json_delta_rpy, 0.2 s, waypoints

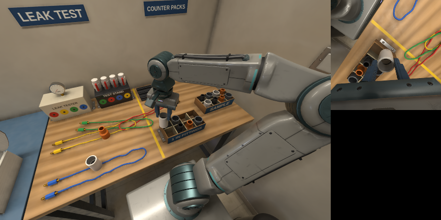R 317 -31 149, 0 0 -100, 72 69 0, 40. Base. Head -26 46. Camera -4 114 547, 63 -30 -72, -43 -90 0

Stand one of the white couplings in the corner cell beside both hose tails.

{"arm": {"position": {"x": -26.9, "y": -21.4, "z": -11.1}, "rotation": {"roll": -0.1, "pitch": 0.4, "yaw": 0.0}, "grip": 0.27}, "head": {"pan": -0.1, "tilt": 0.0}}
